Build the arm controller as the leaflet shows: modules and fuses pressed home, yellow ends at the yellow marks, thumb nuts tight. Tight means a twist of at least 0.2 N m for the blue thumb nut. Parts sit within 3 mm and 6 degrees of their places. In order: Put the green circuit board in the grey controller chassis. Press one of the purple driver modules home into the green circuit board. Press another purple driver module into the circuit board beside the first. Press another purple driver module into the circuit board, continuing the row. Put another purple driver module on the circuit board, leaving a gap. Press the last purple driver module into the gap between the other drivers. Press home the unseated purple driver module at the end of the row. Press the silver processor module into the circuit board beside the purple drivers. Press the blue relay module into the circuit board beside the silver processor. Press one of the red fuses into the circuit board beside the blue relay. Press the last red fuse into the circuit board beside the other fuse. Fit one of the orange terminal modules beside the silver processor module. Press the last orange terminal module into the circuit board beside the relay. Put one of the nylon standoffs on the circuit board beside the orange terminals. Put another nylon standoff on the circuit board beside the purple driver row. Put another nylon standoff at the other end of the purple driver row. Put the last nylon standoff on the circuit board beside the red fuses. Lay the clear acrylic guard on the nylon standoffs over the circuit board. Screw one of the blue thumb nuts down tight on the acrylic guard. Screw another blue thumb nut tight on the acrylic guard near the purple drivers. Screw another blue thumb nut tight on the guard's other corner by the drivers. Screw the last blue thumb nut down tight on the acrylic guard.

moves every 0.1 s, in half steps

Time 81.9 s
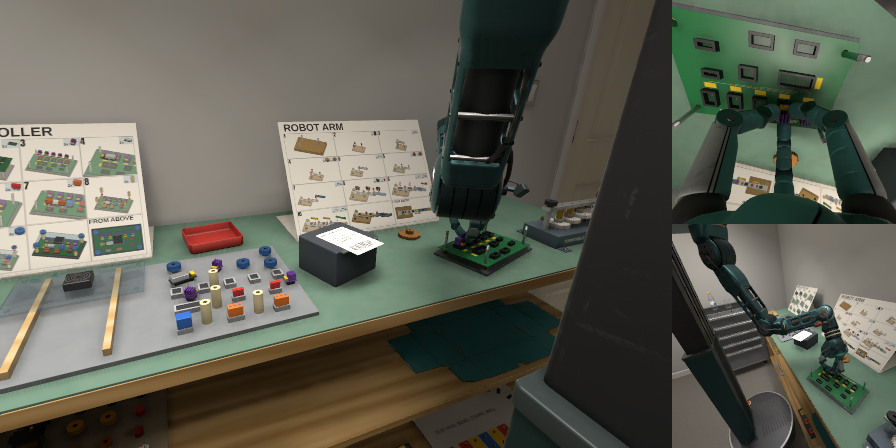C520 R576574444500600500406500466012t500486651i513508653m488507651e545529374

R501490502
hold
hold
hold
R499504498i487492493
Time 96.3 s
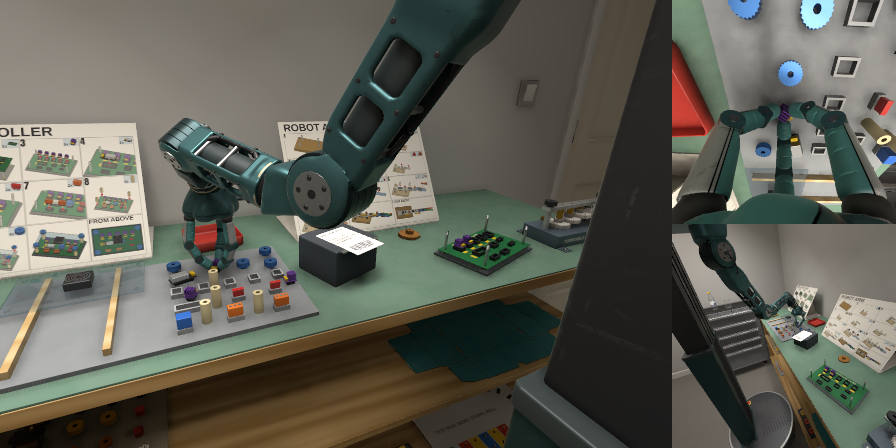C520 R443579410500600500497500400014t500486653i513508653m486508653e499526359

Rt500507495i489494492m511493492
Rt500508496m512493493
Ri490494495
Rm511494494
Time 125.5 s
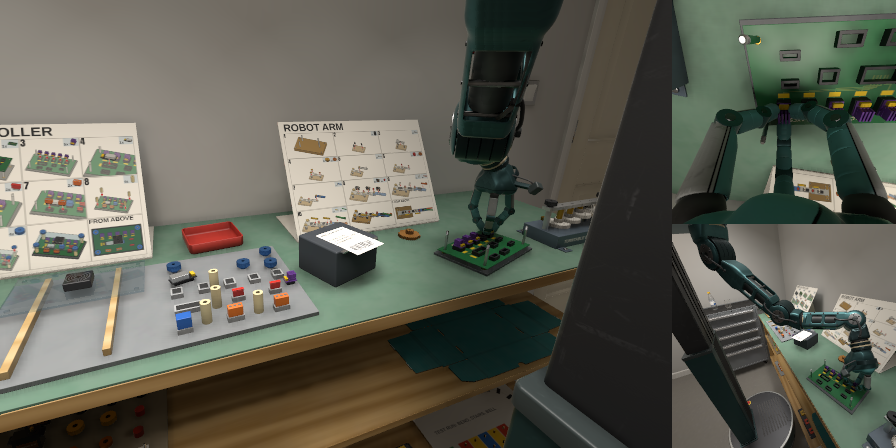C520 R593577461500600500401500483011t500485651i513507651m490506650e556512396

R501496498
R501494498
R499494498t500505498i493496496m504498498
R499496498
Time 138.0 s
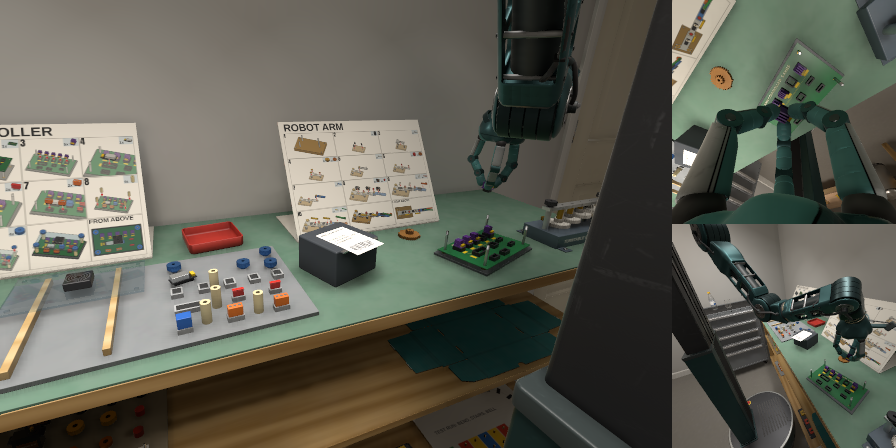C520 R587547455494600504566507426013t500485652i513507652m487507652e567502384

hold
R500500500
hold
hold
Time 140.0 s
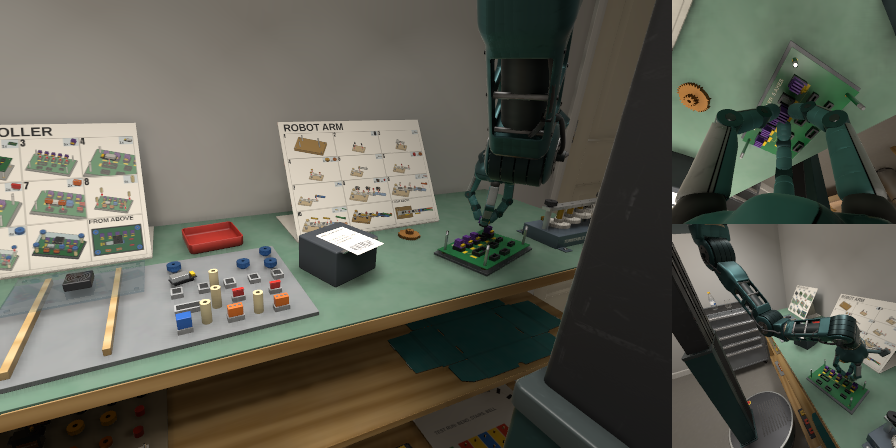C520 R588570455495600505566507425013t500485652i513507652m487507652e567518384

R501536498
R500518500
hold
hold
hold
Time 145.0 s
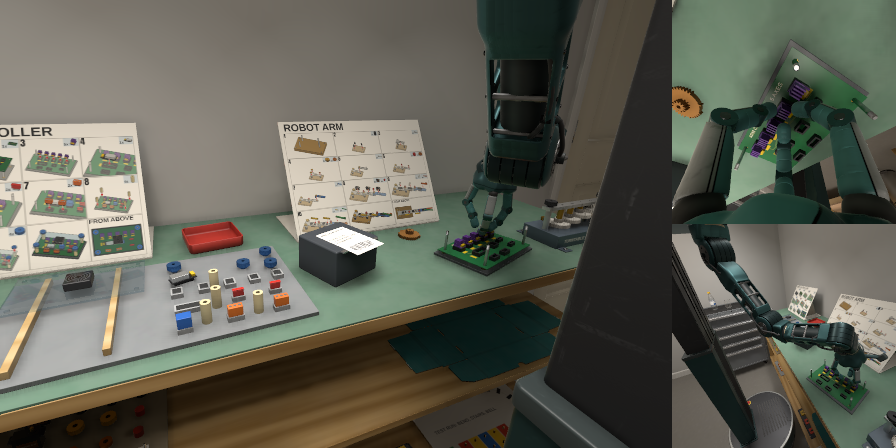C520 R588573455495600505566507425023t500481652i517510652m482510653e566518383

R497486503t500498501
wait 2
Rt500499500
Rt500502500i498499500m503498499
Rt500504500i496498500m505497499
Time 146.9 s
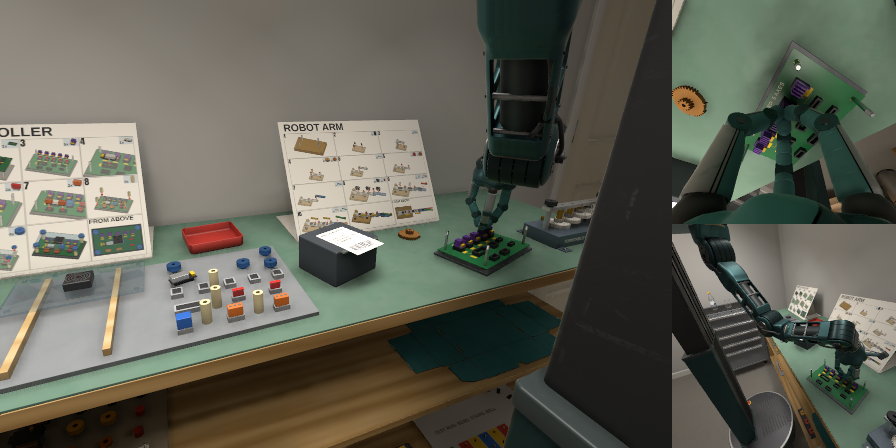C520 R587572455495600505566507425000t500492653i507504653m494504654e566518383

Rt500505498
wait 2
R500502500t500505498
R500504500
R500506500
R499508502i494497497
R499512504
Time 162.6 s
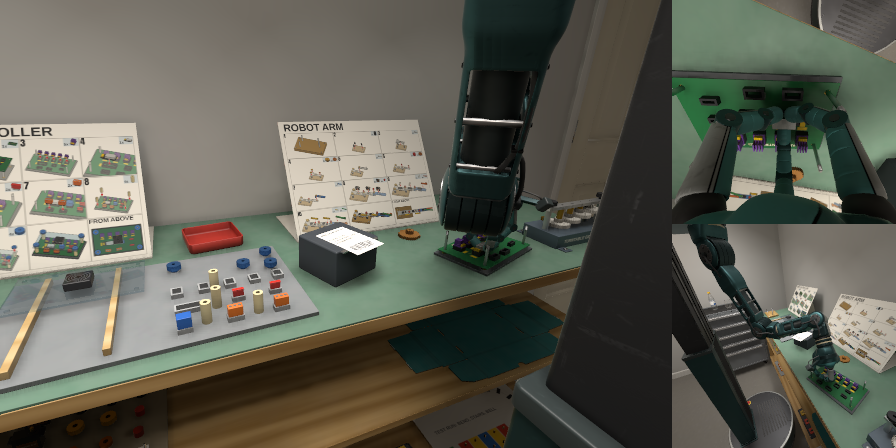C520 R584578435499600502403500477012t500490648i509505648m481511652e547532368

hold
R496518501
R496512501
R496506501
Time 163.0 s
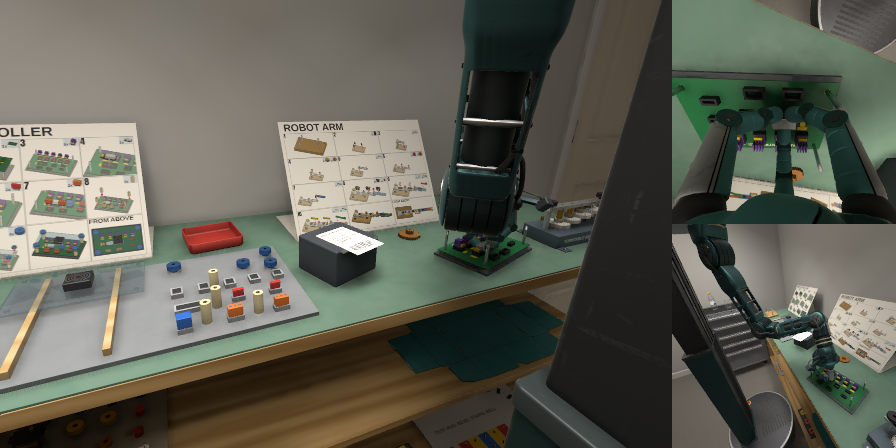C520 R584577435499600502403499477012t500490648i509505648m481511652e547532368

R496500501
R498496501
R498492501
hold
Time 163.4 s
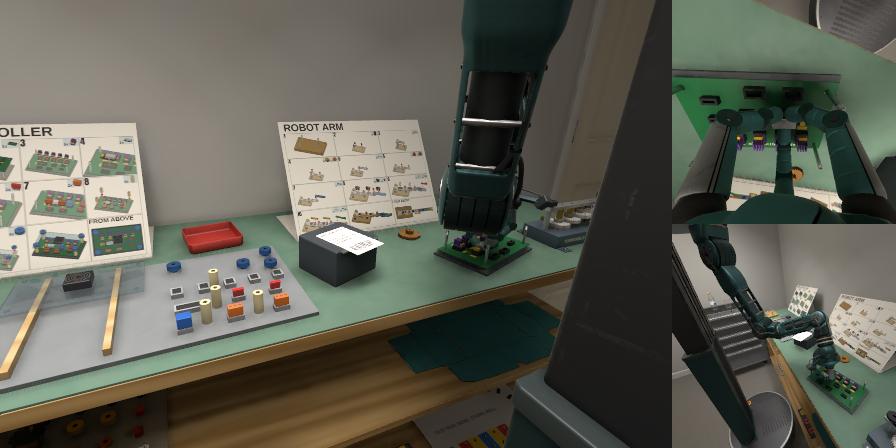C520 R583577435499600500403499477012t500490648i509505648m480511652e547531369

R500496500499500498500
hold
hold
R501504502t500507496i486492491m526485485
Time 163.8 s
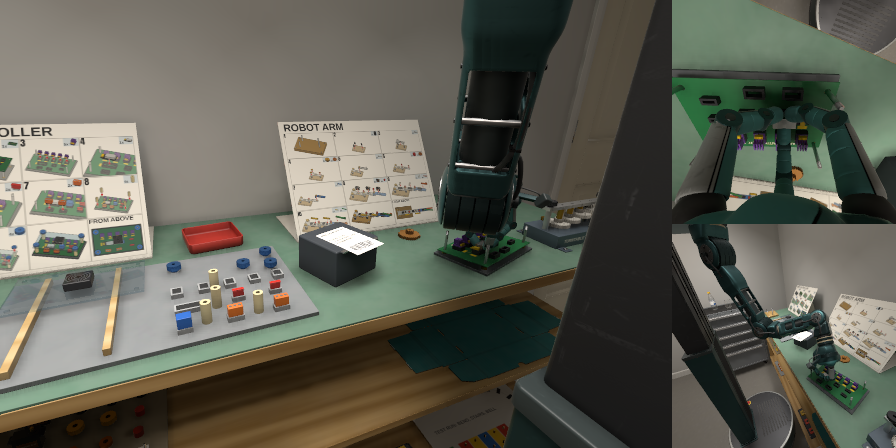C520 R583576435500600500403500477012t500490648i509505648m480511652e547531369

R501506502t500502499i492495495m520488490
R500504500t500493502i503502501m508495496
Rt500487504i511506504m500500499
Rt500487504i513507504m499501500
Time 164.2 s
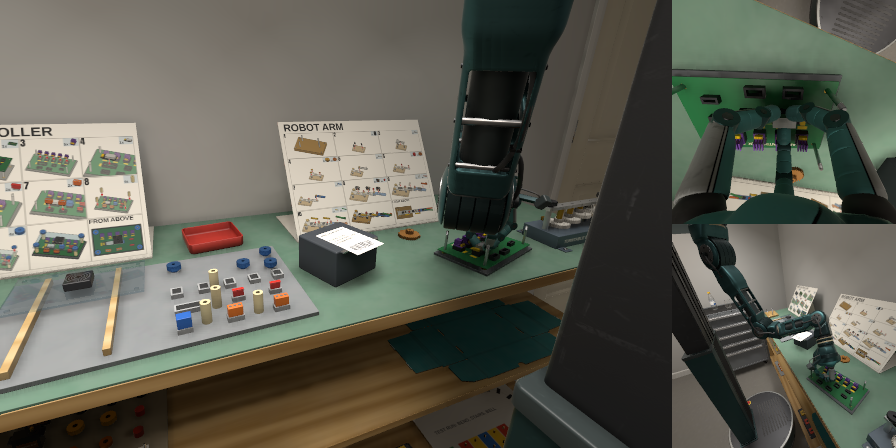C520 R583577435500600500403500477018t500484650i511506649m480512652e547531369

R499498498t500489503i513508504
R499482498t500496501i507504502
R496464493500504500500t500500501i502501500
R474448470500524500500t500502500i499499500
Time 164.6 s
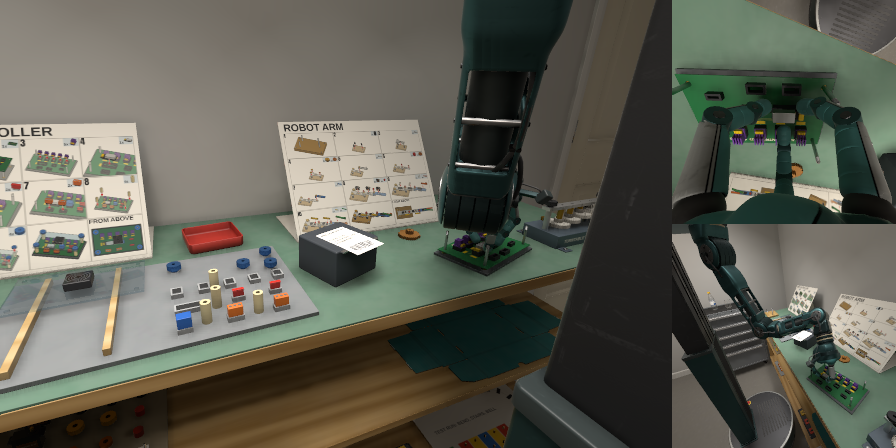C520 R583573434500600500402500478034t500474653i523513653m479512653e547531369

R446442445502544499500
R424460444513560500500
R412482460526570504500
R411492504547568511500
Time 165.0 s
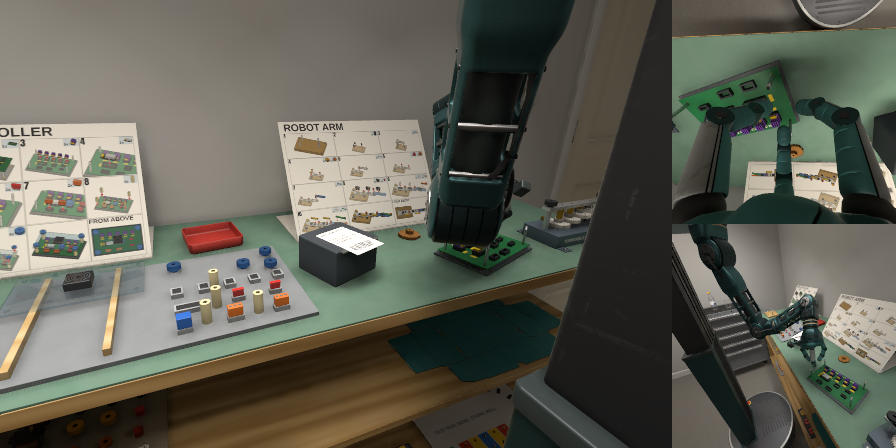C520 R568564424501599511402499520032t500476653i521512653m479512653e541534362

R410490548566562517500
R396486563570558531500
R377482554566552545500
R356480534553546557500
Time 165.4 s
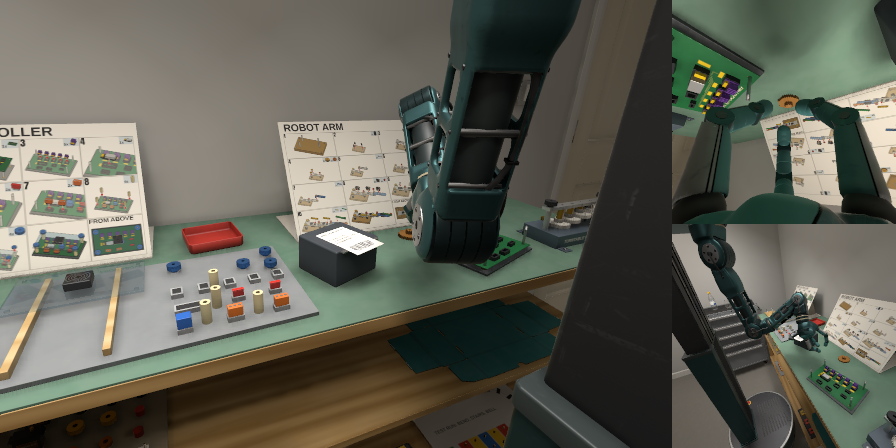C520 R546561437497582557422462550032t500476653i521512653m479512653e536536353

R341480513539540567500
R336486490520534573500
R333492467504528574500
R339496445488524571500
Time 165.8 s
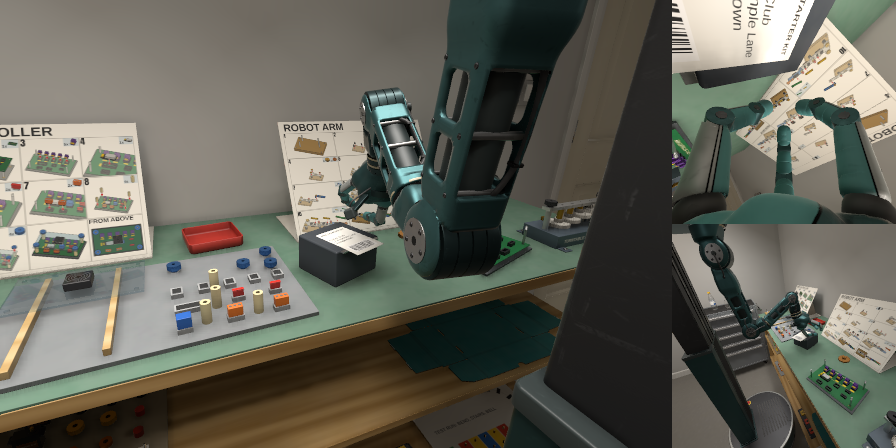C520 R510557436480564574467424556032t500476653i521512653m479512653e534537347

R345502424474522566500
R356506404460524560500
R370510389447526552500
R390514373436530538500
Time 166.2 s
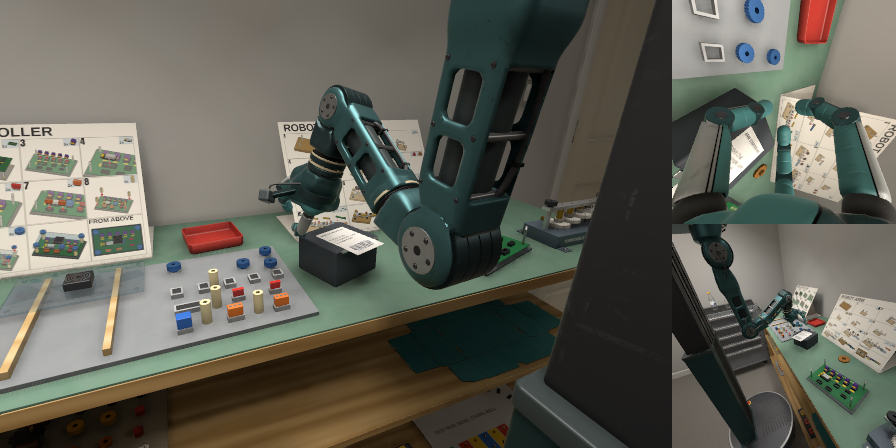C520 R479558416465570562512437577032t500476653i521512653m479512653e532538344

R410520362427534522500
R437522356422540505500
R461520357423546488500
R483516363429550472500
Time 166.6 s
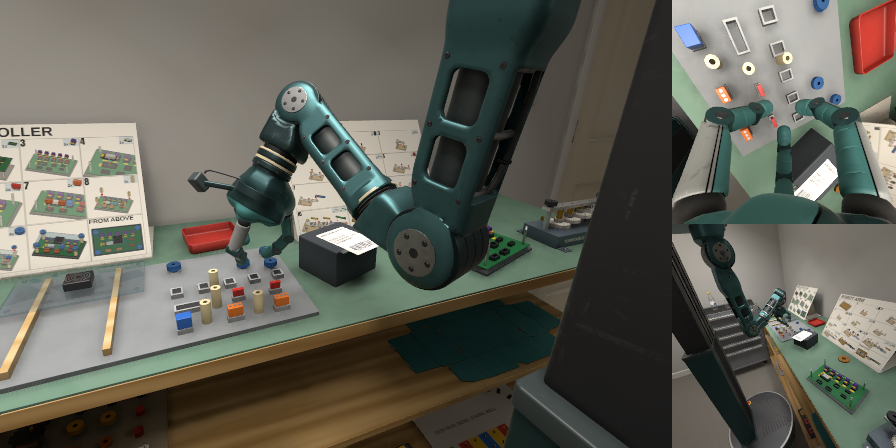C520 R465563385476593528542484589032t500476653i521512653m479512653e529537345

R489512376436556463500
R453508414456566474500
R410504452478572488500
R404500475491562499500
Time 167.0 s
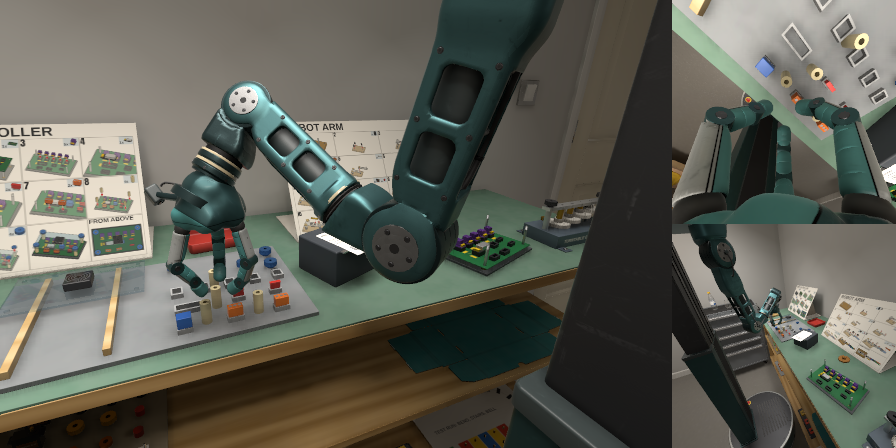C520 R456565365501600501578499563032t500476653i521512653m479512653e520536346

R425500487499546502500
R459500496501526502500
R487498500501510502500
R498498501
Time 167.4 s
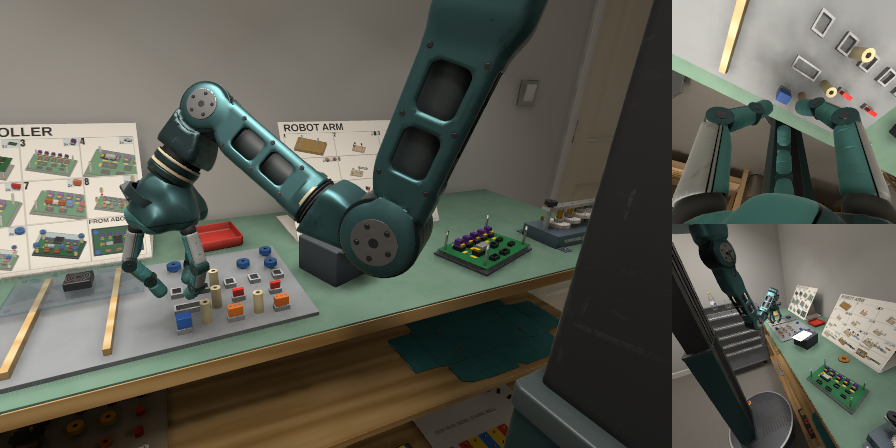C520 R445565363501600500590499544032t500476653i521512653m479512653e515535347

hold
R498502501500496500500
R498504499500480500500
R496504495500460500500
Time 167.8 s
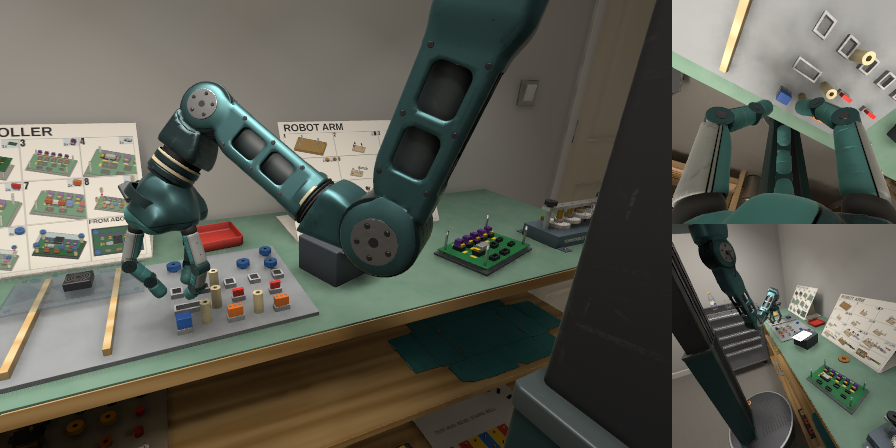C520 R445565363500600500587499550032t500476653i521512653m479512653e515535347

R498508494500436500500
R501510498498420501500
R502508501498426501500
R503504503498446501500
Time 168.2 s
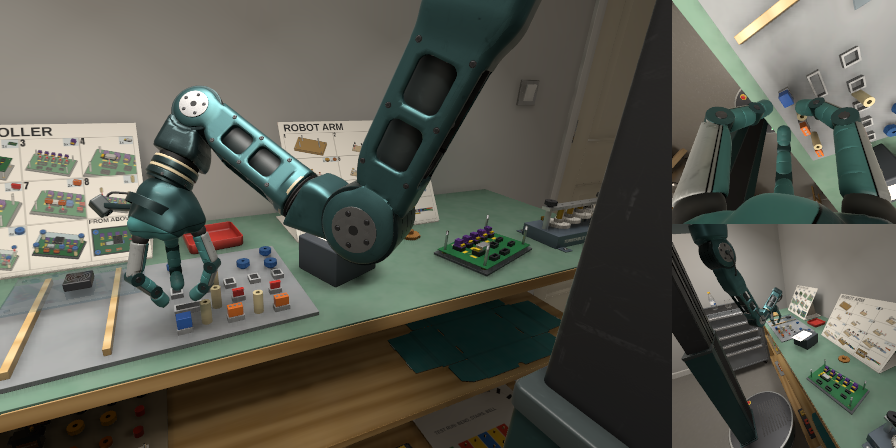C520 R445567363500600500551500586032t500476653i521512653m479512653e510533350

R501502504500472500500
R501500502
hold
hold
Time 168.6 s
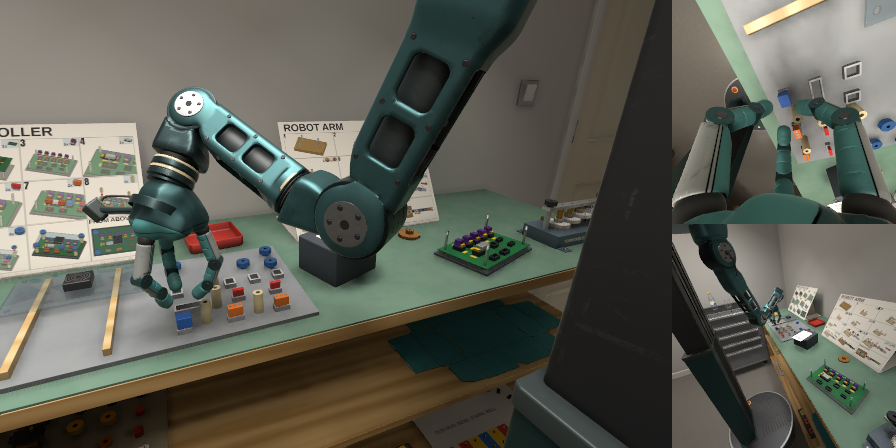C520 R446567363500600500540500592032t500476653i521512653m479512653e508532351

R502524499500502500500
R501544498500504500500
R501546498
R500538500500502500500
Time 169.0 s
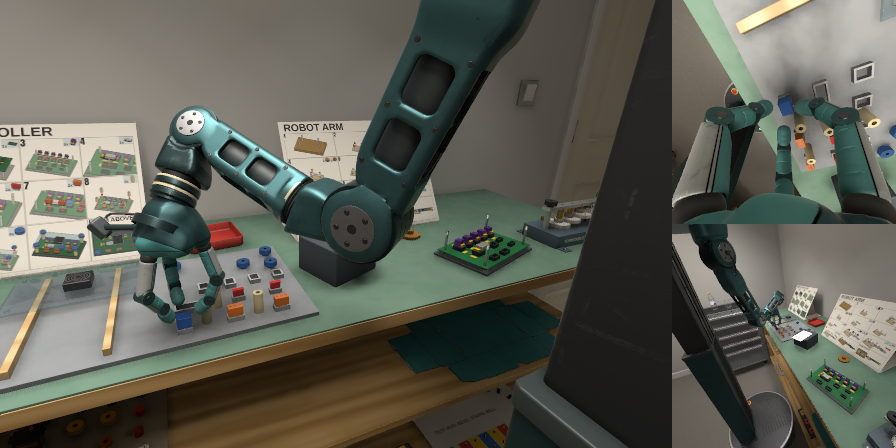C520 R446574363500600500541500591032t500476653i521512653m479512653e510533350

R500528500
R500518500
R500508500
hold
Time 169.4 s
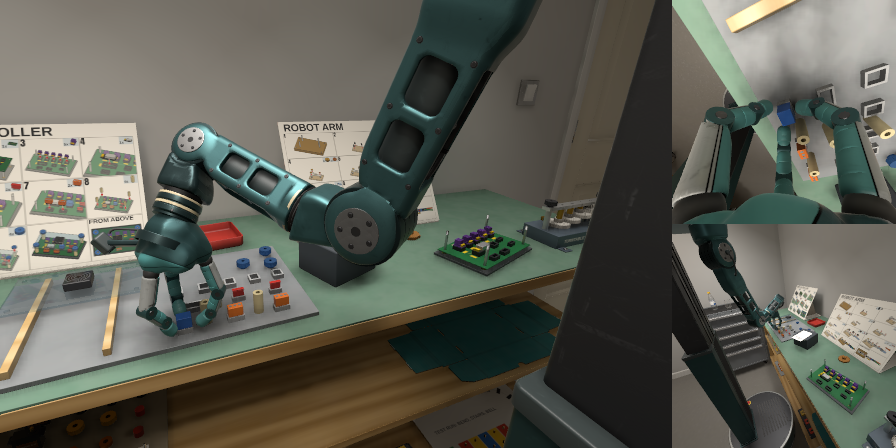C520 R446579363500600500542500591032t500476653i521512653m479512653e511533350

R500500500
hold
Rt500503500i497498500m503499500
Rt500505500i495497500m504497500
Rt500505500
Rt500505500i495497500m505497500
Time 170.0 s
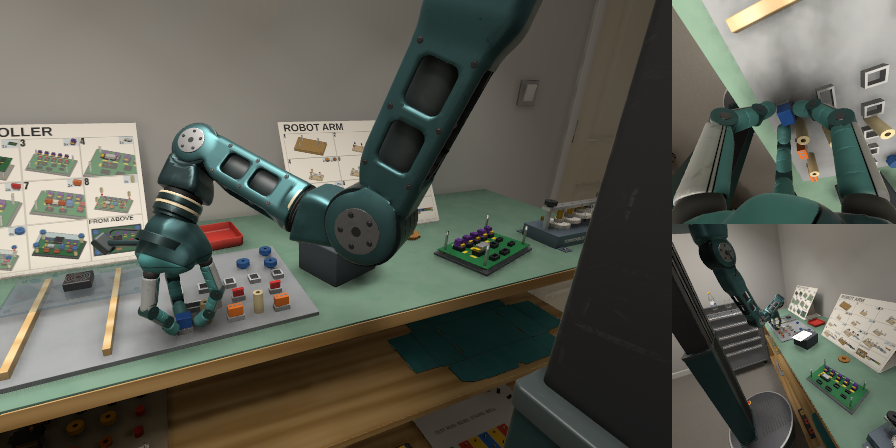C520 R446579363500600500542500591024t500480653i518510653m482510653e511533350

Rt500505500i495497500m505497500
Rt500501500i499500500
Rt500504498i494496497m505497497
Rt500512494i485491491m514492491
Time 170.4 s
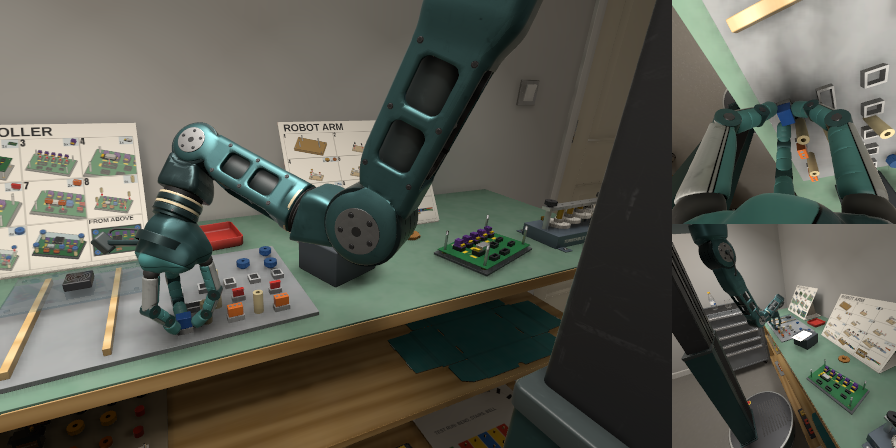C520 R446579363500600500542500591020t500482653i516509653m485509653e511533350

Rt500519490i476486485m521488486
Rt500518490i475485483m521488486
Rt500515492i478487486m516491490
Rt500512494i481489489m513493493
Rt500514493i479487487m515492491
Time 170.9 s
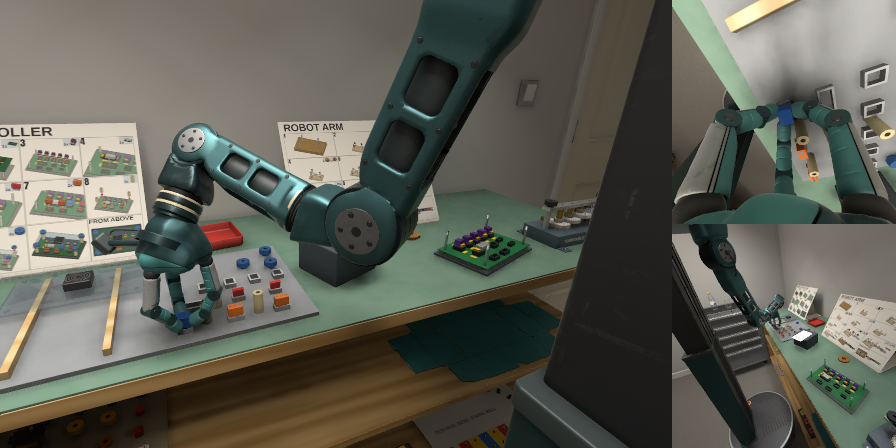C520 R446579363500600500542500591014t500485652i515509652m488507651e511533350

Rt500516491i477486484m517490489
R500498500t500511494i482489489m512494493
R500492500t500512494i481488488m513493493
R499484498t500514492i479487486m515492491
R499470498t500512494i482489489m512494493
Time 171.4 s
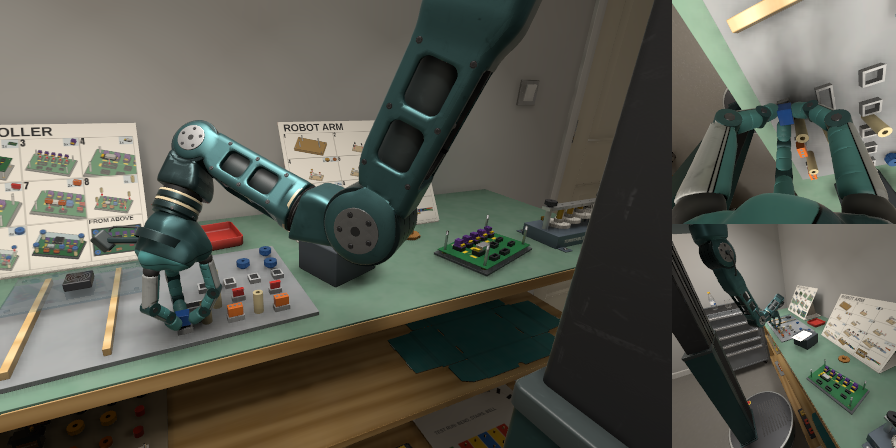C520 R446577363500600500542500591014t500485651i515509652m488507651e511533350

R502456501500502500500i482488489
R519438515500516500500i482488489m512494494
R537424531500532500500i482488489m512494494
R555424550501550502500i481487488m513494493
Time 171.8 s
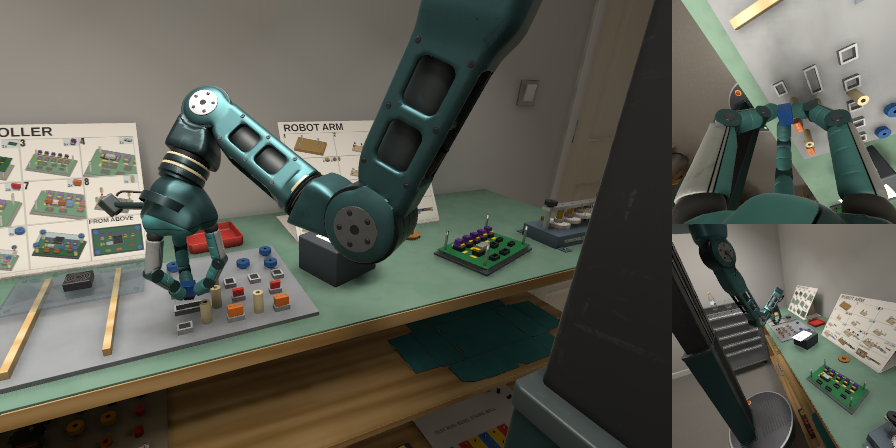C520 R450564366499600500552500585015t500485651i515509652m488507651e512533351

R568436565501562502500t501514493i479486486m515492491
R582460571500568500500t501516491i477485484m518491489
R593486572499570496500t501517491i476484483m519491489
R598500575497570497500t501517491i476484483m518491489
